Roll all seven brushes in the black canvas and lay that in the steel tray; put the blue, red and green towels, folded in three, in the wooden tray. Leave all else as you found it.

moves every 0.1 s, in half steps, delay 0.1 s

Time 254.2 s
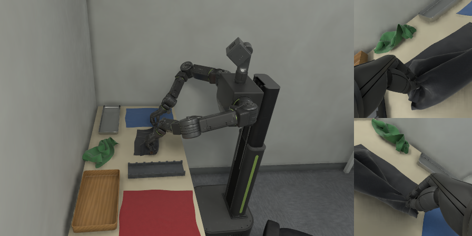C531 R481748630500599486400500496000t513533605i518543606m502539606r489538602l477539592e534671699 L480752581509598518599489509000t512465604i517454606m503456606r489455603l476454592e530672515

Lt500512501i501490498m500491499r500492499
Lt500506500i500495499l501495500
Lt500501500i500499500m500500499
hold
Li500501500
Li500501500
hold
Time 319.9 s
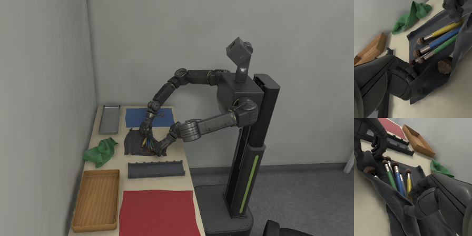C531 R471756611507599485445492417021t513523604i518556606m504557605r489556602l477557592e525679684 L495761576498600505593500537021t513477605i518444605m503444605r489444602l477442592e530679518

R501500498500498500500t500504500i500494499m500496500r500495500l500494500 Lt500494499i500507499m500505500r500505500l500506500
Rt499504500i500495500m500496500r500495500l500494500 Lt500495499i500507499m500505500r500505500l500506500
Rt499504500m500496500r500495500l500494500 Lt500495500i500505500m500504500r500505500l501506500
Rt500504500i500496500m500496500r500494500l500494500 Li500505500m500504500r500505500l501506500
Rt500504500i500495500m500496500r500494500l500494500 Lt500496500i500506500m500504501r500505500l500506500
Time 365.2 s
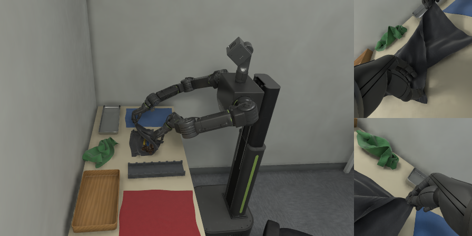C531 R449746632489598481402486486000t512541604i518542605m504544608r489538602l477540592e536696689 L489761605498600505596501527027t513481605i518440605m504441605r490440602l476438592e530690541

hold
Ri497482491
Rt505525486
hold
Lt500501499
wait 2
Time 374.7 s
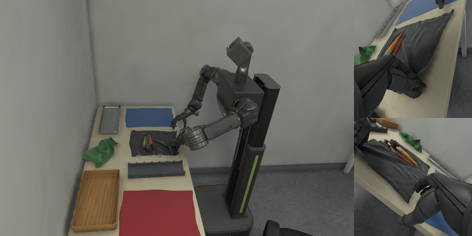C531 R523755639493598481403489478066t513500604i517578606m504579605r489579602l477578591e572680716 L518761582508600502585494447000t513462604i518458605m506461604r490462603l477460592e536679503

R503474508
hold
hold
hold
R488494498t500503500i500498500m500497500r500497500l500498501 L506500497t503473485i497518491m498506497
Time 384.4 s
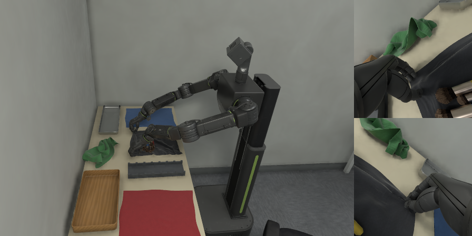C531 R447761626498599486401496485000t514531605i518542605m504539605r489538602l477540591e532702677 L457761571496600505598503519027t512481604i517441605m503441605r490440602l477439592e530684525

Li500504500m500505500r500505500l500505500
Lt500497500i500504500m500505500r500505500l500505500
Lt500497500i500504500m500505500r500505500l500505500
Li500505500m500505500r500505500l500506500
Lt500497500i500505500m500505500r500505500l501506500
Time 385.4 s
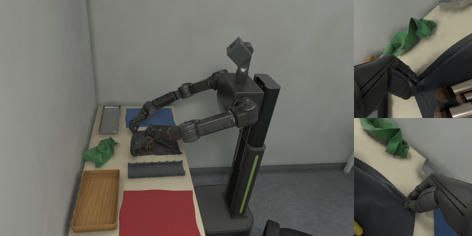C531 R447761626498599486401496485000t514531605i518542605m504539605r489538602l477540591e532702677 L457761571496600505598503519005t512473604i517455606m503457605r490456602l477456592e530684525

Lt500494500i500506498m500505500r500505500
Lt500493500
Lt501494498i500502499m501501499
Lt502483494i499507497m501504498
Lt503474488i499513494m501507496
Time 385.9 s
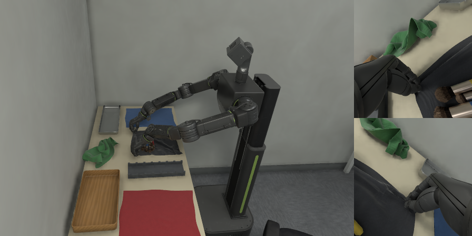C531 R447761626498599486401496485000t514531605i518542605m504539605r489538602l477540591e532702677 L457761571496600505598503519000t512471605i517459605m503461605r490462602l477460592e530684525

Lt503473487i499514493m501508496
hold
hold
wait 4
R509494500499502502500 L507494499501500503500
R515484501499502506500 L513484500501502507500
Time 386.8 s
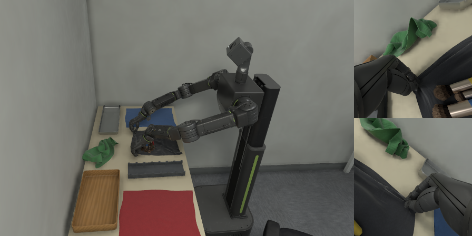C531 R447761626498599486401496485000t514531605i518542605m504539605r489538602l477540591e532702677 L457761571495600505598504519000t511464603i517460605m503463604r490462602l477460592e530685525

R520472501500500509500 L520472501501502512500
R522464500498500512500 L523464503500502513500e501480473
R524462501498500512500 L524464501500502513500
R527468501498500512500 L523466503501502512500t505480490
R527472501498500512500 L524474501501502512500
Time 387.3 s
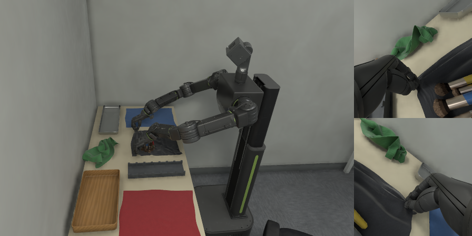C531 R450756627491598485402489486000t514532605i518542605m504539605r489538602l477540591e536702683 L460756572488599505598511518000t511462602i517459605m503465604r490462602l477460592e530681520

R529476501498500512500 L526476502501504512500
R529478501498498512500 L529478501500504513500
R530482502496498512500 L529480501500504513500i499514494m501501498r500496500l500496500
R530482502496500512500 L529482501500502513500
R530482502496500512500 L528482503501502512500t503488495i499510496m501499499
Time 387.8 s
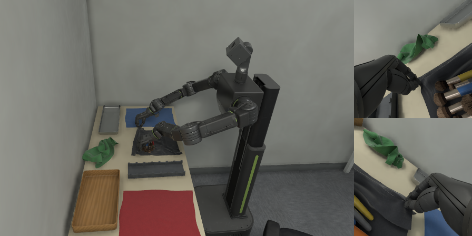C531 R455751627482597483403479486000t514532605i518542605m504539605r489538602l477540591e541703689 L465751572478597505597521515000t512462603i517458605m503464604r490461602l477459592e532680514

R530484502498500512500e525498522 L528482503501502512500t501497498i500505498m500498500l500499500e505496487
R530484502498498512500 L529484504502504513500t500503500i501502500m499496502e505496487
R531488501497498514500 L530488502502504514500
R532492503496498512500 L530490502502504514500i501501500
R532496503496498512500 L529494501501504512500
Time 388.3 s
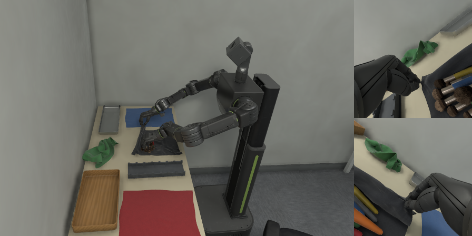C531 R461747628473594481406470486000t514532605i518542605m504539605r489538602l477540591e547703694 L470747573469595506594530513000t512465603i518459605m503460605r490458602l477456592e533680510

R529496504498496512500 L530496502501504512500
R530500502498496512500 L530500502501504512500
R530500502496496512500 L530500502501504512500i499501500m500501500
R532502503496496512500 L529500501502506513500m500501499
R530500502496496512500 L530498502502506514500
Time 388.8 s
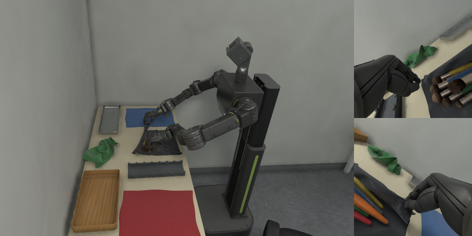C531 R468747629465591478409461485000t514532605i518542605m504539605r489538602l477540591e554704698 L476746574460591508592539511000t512466603i519458605m503459605r490458602l477456592e535682508

R530500502498496512500 L529500501502504513500e505508494
R526500502498496512500 L526500502502504510500t501498500
R520500501498496508500 L518500500501502507500
L509498500i500502499m501500500
hold
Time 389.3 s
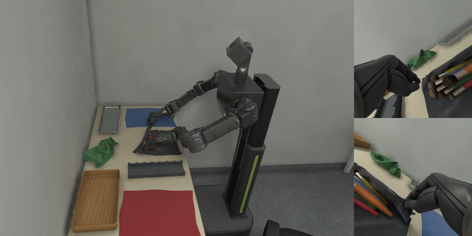C531 R473747630458587475413453483000t514532605i518542605m504539605r489538602l477540591e561706700 L482746575453588510588546508000t512466603i518458605m503459605r490458602l477456592e537684506

Lt501498499
Lt501497500i499502500
hold
L494500499498504495500t501502500i499499500m500496500r500496500l499496500
L480502499497508489500t501510501i500491501m500487501r500489500l499488501
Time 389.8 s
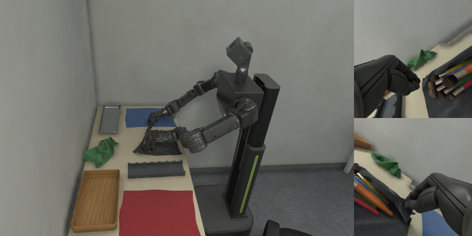C531 R474747629458587474413453483000t514532605i518542605m504539605r489538602l477540591e562706701 L482746575452587510588547508000t512465604i518458605m504459605r490458602l477456592e537685506

L462504498496512482500t501515500i500483501m500484500r500487500l500486500
L448506500494516477500t501513501i500482501m500486500r500486500l501487500
L439504500493518471500t500508500i500487499m500491500r500490500l501492499e479456518
L436504501492520469500i500494499m500496500l500495499e473448529
L436506502492520469500r500498500e472450540
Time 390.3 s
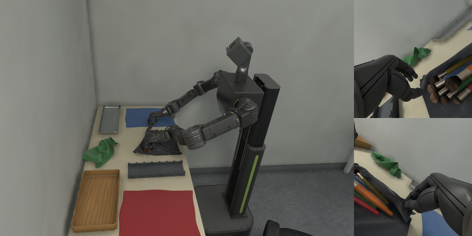C531 R474747629458587474413453483000t514532605i518542605m504539605r489538602l477540591e562706700 L473748575466594510594534498027t513480605i518442606m504441605r490441602l477440592e534679507

L438510501493520469500l500499500e471456550
L444520504493522469500e477470558
L452530506493522471500e480492564
L465538506495516479500e489516555
L479546505497510489500e497540541
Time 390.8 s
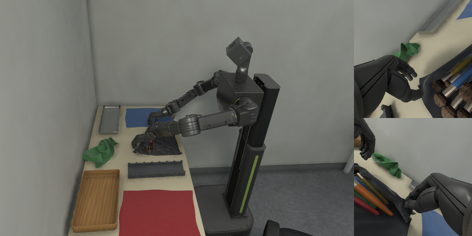C531 R474747630458587474413453483000t514532605i518542605m504539605r489538602l477540591e562706700 L461752576492599508598510481029t513482604i518440606m504440605r490439602l477437592e528671518

L492546503498506495500e506550523
L500542500e509554514
L503528499e507540508
hold
hold
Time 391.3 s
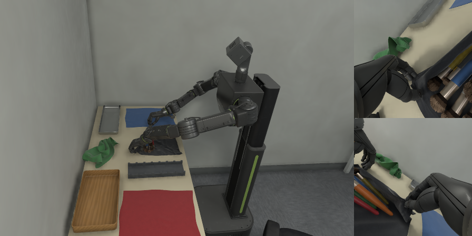C531 R474747629458587474413453483000t514532605i518542605m504539605r489538602l477540591e562706700 L458761577498600506597503475030t513482604i518440606m504440605r490439602l477437592e529680524

hold
Lt500499500i500504499m500502500r500503500l500502500
Lt500496500i500507499m500505500r500505500l500505500
Li500506500r500505500l500505500
Li500504500m500505500r500506500l500505500
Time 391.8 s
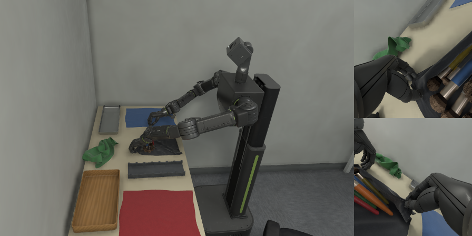C531 R474747630458587474413453483000t514532605i518542605m504539605r489538602l477540591e562706700 L458761577498600506597503475026t513481604i518443605m504442605r490441602l477440592e529680524

Lt500496500i500504500m500505500r500506500l500505500
L503506499i500505500m500505500r500506500l500505500
Lt500496500m500505500r500506500l500505500
Lt500496500i500505500m500505500r500506500l500505500
Lt500496500i500505500m500505500r500506500l501505500
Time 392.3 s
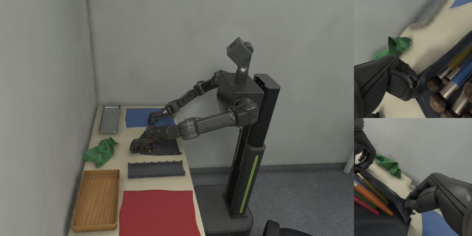C531 R474747630458587474413453483000t514532605i518542605m504539605r489538602l477540591e562706700 L458761577498600506597503475014t513477604i518451605m504450605r490450602l476448592e529680524

Lt500496500i500505500m500505500r500506500l501505500
Lt500496500i500506499m500505500r500506500l500505500
Lt500496500i500506499m500504500r500506499l500505500
Lt500495500i500505499m500504500l500505500
Lt500495500i500504499m500504500l500505500
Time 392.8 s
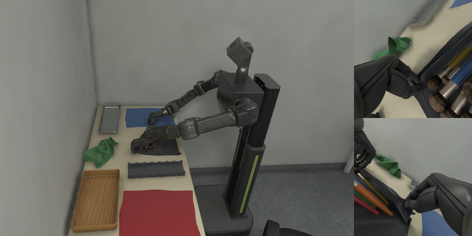C531 R474747630458587474413453483000t514532605i518542605m504539605r489538602l477540591e562706700 L458761577498600506597504475002t513472604i518458605m504457605r489460602l477455592e529680524

Lt500495499i500502499m500501500
Lt501483494i499508496m500504498
Lt503473488i498514493m501507496
Lt504469485i497515492m501508496
Lt505471486
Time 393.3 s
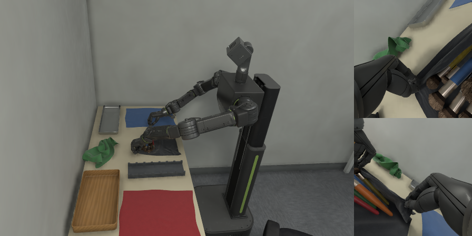C531 R474747630458587474413453483000t514532605i518542605m504539605r489538602l477540591e562706700 L458761577498600506597504475000t511469604i518462604m504460605r489462602l476460592e529680524

hold
hold
hold
hold
hold
L509498496501496503500
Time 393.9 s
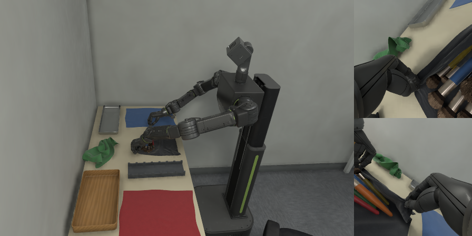C531 R474747630458587474413453483000t514532605i518542605m504539605r489538602l477540591e562706700 L458761577498600506597504475000t512468604i518461605m507459605r489462602l476460592e529680524

L512488495503494504500
L515478492503492506500
L515468492503492508500m498509495
L517466493503492508500m497510495
L514470494503494506500
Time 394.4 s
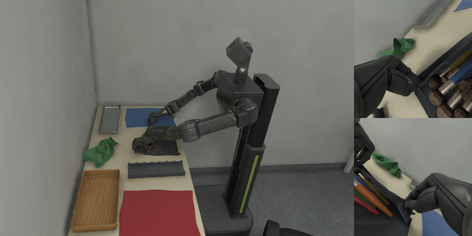C531 R474747629458587474413453483000t514532605i518542605m504539605r489538602l477540591e562706701 L460758576494600508598508480000t512467604i519460605m507459606r489462602l476460592e530680519

L509480496503496504500
hold
hold
hold
hold
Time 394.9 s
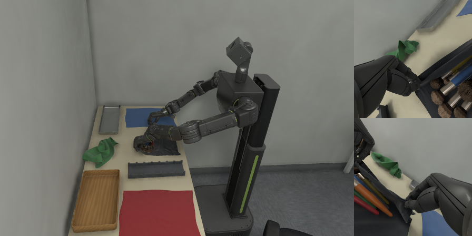C531 R474747630458587474413453483000t514532605i518542605m504539605r489538602l477540591e562706701 L461755576491599509598510483000t512467604i519460605m507459606r489462602l476460592e531679516

hold
hold
L504498497
hold
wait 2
L508496497501498503500
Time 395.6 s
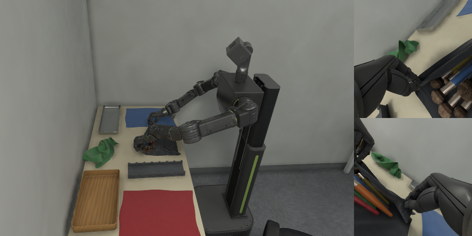C531 R474747630458587474413453483000t514532605i518542605m504539605r489538602l477540591e562706701 L461754575491599509598510483000t512467604i519460605m507459606r489462602l476460592e531679515

L515490497503494506500
L520488497503492508500
L522486498504492509500
L520484497502492510500e506500485
L520484497503490511500
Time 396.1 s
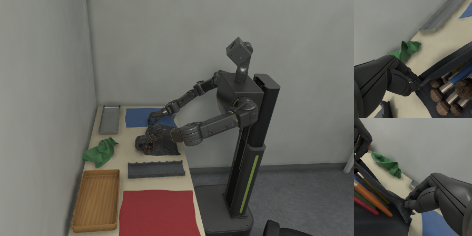C531 R474747630458587474413453483000t514532605i518542605m504539605r489538602l477540591e562706701 L463753575487599510598514487000t512467604i519460605m507459606r489462602l476460592e532680512

L521484495503490508500
L522484496503490508500
L522484496503492508500
L522486496503492511500
L520486497503492511500
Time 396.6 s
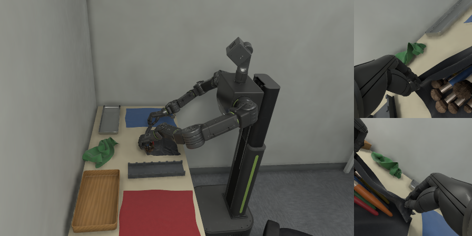C531 R474747630458587474413453483000t514532605i518542605m504539605r489538602l477540591e562706701 L467749575479597510598521494000t512467604i519460605m507459606r489462602l476460592e534681508

L522486498503492511500
L523488499502492510500
L526492498502494510500
L525496500502494510500
L525498500502496513500
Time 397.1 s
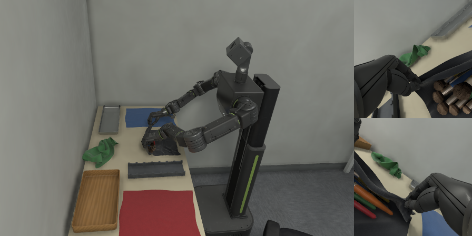C531 R474747630458587474413453483000t514532605i518542605m504539605r489538602l477540591e562706701 L472747574471595510596529500000t512467604i519460605m507459606r489462602l476460592e536683505

L527498501502496513500
L528498499502496513500
L527498501501494512500e506510497
L527498501501496512500
L527500501502496513500
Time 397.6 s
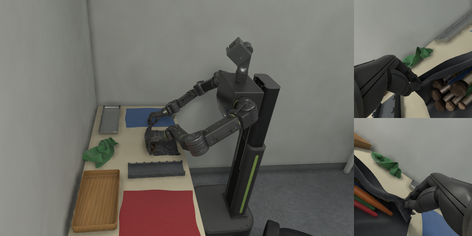C531 R474747629458587474413453483000t514532605i518542605m504539605r489538602l477540591e562706701 L477746575462592511593538504000t512467604i519460605m507459606r489462602l476460592e539687504

L527500501502496513500
L525498500502496513500
L522498500502496510500
L516498499
hold
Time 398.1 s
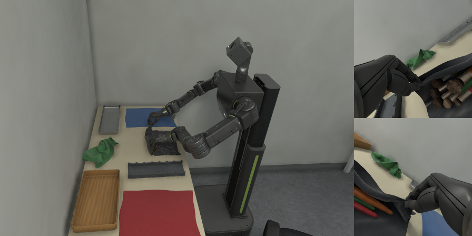C531 R474747629458587474413453483000t514532605i518542605m504539605r489538602l477540591e562706701 L482746575454588510589546507000t512467604i519460605m507459606r489462602l476460592e541690503

hold
hold
hold
hold
hold
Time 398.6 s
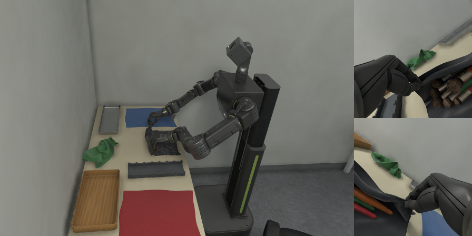C531 R474747630458587474413453483000t514532605i518542605m504539605r489538602l477540591e562706700 L483746575453588510588546508000t512467604i519460605m507459606r489462602l476460592e541691503

hold
hold
R506500501500500504500 L507500499500500504500
R512504502499500506500 L513502500500500509500
R519506503498500508500 L518504500502502510500
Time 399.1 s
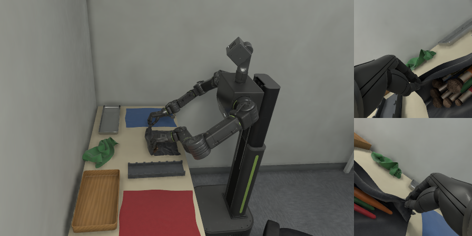C531 R474747630457587474414453483000t514532605i518542605m504539605r489538602l477540591e562706701 L483746575452587510588547508000t512467604i519460605m507459606r489462602l476460592e541691503

R521506502497498510500 L519504499502502510500
R520504501499498511500 L519504499502502510500
R520506501499498511500 L519504499499502511500
R520506501499500511500 L518504500499502511500e515522497
R520506501497500510500e529514497 L518504500501502512500e521528495
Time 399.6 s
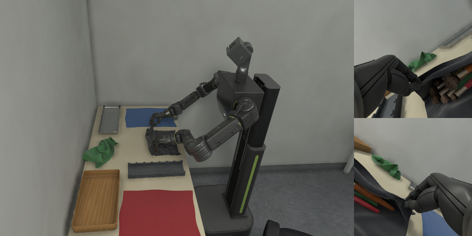C531 R477748630452583472417446483000t514532605i518542605m504539605r489538602l477540591e568709700 L486747575446583511584554507000t512467604i519460605m507459606r489462602l476460592e543694503

R520508501497500510500 L521506500502502510500e523530494
R520508501497498510500 L521508500502502510500e522530496
R520512501499500511500 L518510500501502512500e522530498
R520514504499500511500 L518512500501500512500e522530500
R519516503499500511500 L519514499501500512500e524530501
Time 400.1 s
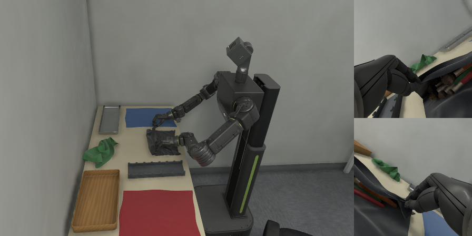C531 R481750631446579471422440483000t514532605i518542605m504539605r489538602l477540591e575713699 L490748576440579512580560506000t512467604i519460605m507459606r489462602l476460592e548701502

R519516503497500510500 L519514499502500510500e524528501
R520514501497500510500 L516514499502502510500e524528501
R518514500498500508500 L514512498500502509500e522526500
R512510502499500506500 L512508499
hold
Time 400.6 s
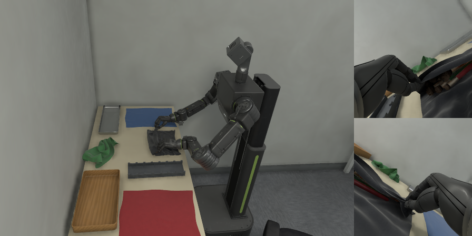C531 R485754632440574469426434484000t514532605i518542605m504539605r489538602l477540591e585719694 L493752576434574513575566505000t512467604i519460605m507459606r489462602l476460592e553707502

hold
hold
hold
hold
Li497516492m497509495r500500501l500499500
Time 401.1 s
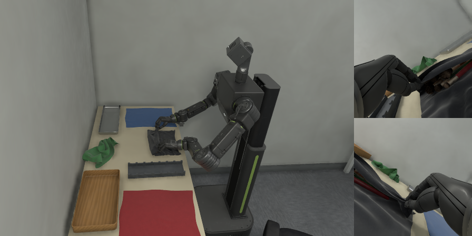C531 R485754632439573469427433484000t514532605i518542605m504539605r489538602l477540591e588720692 L494752576433573513574567505000t512467604i519460605m507459606r489462602l476460592e554708502

L503498499t502485493i498505497m497501498r499491502l496492502e510508498
L504496497t501511501i500480503m498482501r498475503l498481503e515512497
L505496498t502529501i500466501m500472501r498465500l501472501e518514496
L506496497t501534501i500467499m501470499r501476499l502474498e518512496
L506496497t500522500i499481498m501482499r502490498e518512496
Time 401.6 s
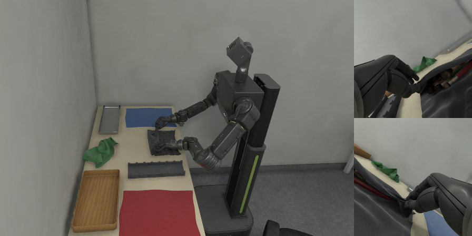C531 R485754632439573469427433484000t514532605i518542605m504539605r489538602l477540591e588720692 L494752576433573513574567505020t513475605i518442608m503443607r487439605l474442595e556709501

L507496495i500494498m501491499r502494498l502491497e518512496
L509494496m500497500l502495498e517510493
L510490494e518508491
L512486490e517506489
L511482488503500495500l499497499e518500482
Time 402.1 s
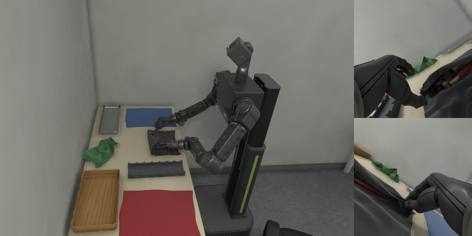C531 R485754632439573469427433484000t514532605i518542605m504539605r489538602l477540591e588720692 L495751575433573513574567505061t513497605i518424605m504424605r490425602l478426592e560712500

L509476482504502488500e516492474
L505466482506502480500e507478470
L503462481508504472500e495466466
L498458486508504468500
L497460489507504465500
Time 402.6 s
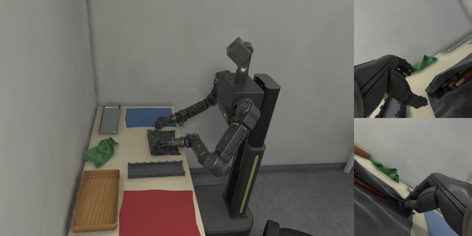C531 R485754632439573469427433484000t514532605i518542605m504539605r489538602l477540591e588720692 L497745572442580516581558506061t513498605i518424605m504424605r490424602l477425592e562709494

L498470495504502475500
R503498499
hold
L500498500
L500498500
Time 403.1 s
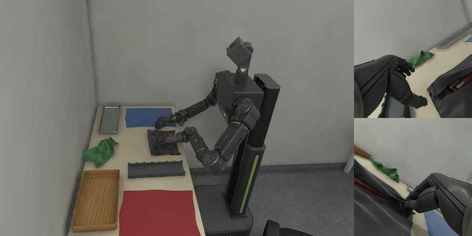C531 R485754632439573469427433484000t514532605i518542605m504539605r489538602l477540591e588720692 L497740570456588520590544506061t513498605i518424605m504424605r490424602l477425592e560703491

L500498500500500500500t500497500i500505501m500503500r500503500l500502500
L496498503500500496500t500492500i500507501m500508500r500506500l500504500
L492498507499498488500t500490500i500506500m500505500l500503500
L485498515498498478500t500496500i500504500m500505500r500505500l499500499
L480498521497496471500t500496500i500504500m500504500r500505500l499498499
L475496523495496466500t500494500l499501498
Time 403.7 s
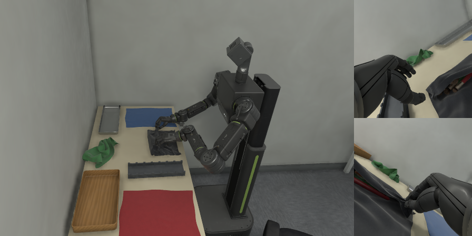C531 R486754632439573469427433484000t514532605i518542605m504539605r489538602l477540591e588720692 L495740572461590519592538507046t513489605i518431605m504431606r490430602l478431593e557703493

L474496525496496464500t500499500r500502500l499495498e448474538
L474494525494496463500t500495499i500504499m500503499l499501498
L473494526494498463500t500501500i500501500m500501500
L473496526494496463500i500499500e447466545
L473496526496496464500m500499500e446456546
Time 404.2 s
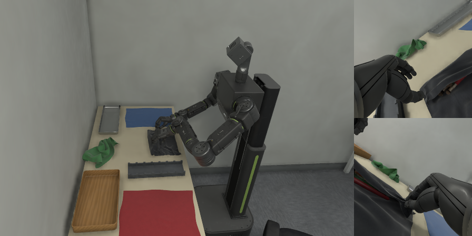C531 R485754632439573469427433484000t514532605i518542605m504539605r489538602l477540591e588720692 L490740577487598515599512509036t513485604i518436605m504435605r490434602l477432592e546698501

L474496525496496464500e446448546
L474496525496496464500e449444550
L474498525496496464500e453448555
L474502525496498464500e459454560
L475512523495500466500e466460561
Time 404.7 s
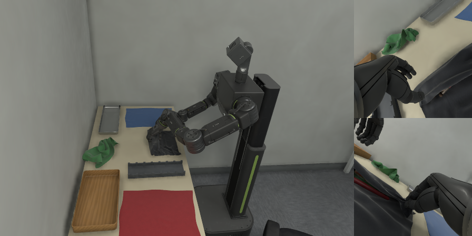C531 R485754632439573469427433484000t514532605i518542605m504539605r489538602l477540591e588720692 L484740583514598512598484512040t513487605i518434605m504434605r490434602l476433591e535687512

L478522520496500469500e472470562
L481532519498502470500e477478565
L482536518497502471500e481484571
L484540517498502474500e486494574
L487540516497502476500e492502575
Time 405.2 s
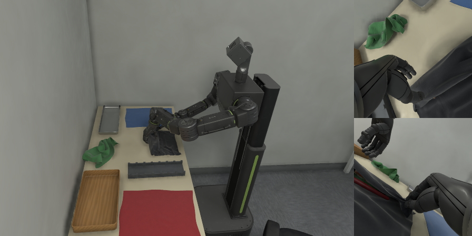C531 R485754632439573469427433484000t514532605i518542605m504539605r489538602l477540591e588720692 L480746588539591509591460512040t513487605i518434605m504434605r490434602l476433591e529681526

L501538512e498510551
L512534507499502493500e502514526
L520522501
L522508500
L522500500
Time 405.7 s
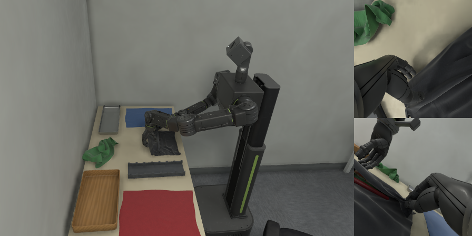C531 R485754632439573469427433484000t514532605i518542605m504539605r489538602l477540591e588720692 L480753590550586507586450512040t513487605i518434605m504434605r490434602l476433591e528682535

L524494501
L524492501
L522492500
L521492500
L520492501
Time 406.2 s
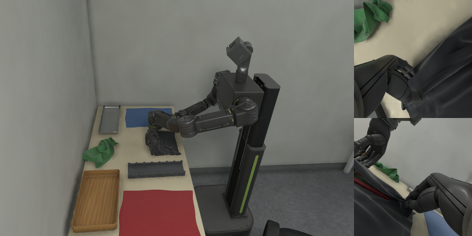C531 R485754632439573469427433484000t514532605i518542605m504539605r489538602l477540591e588720692 L485753591549587507586450512040t513487605i518434605m504434605r490434602l476433591e528682532

L515492501
hold
hold
hold
L509494500e496488498
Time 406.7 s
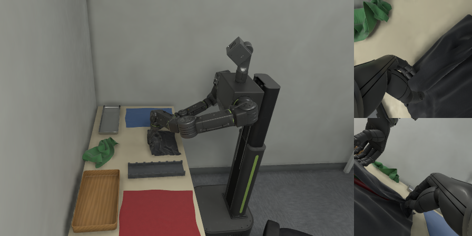C531 R485754632439573469427433484000t514532605i518542605m504539605r489538602l477540591e588720692 L487752591550587507586450512040t513487605i518434605m504434605r490434602l476433591e528681530

L515488501e497482494
L520482501e496478491
L522480500499500502500e497476489
L522480500500500504500e497478489
L522480500500500504500e498480487
